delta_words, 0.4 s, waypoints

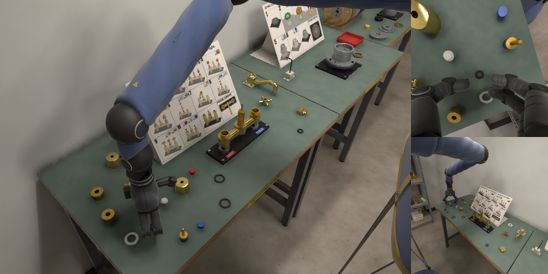R -158 802 510, 0 100 -1, 25 -1 -97, 36, tips 0 -30 159, 15 28 160, -15 28 160. Camera 844, 0 69 73, 100 0 0

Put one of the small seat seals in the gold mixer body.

R right 4 down 43 away 1 ccw 1 open 1t500501500i500501500m500501500
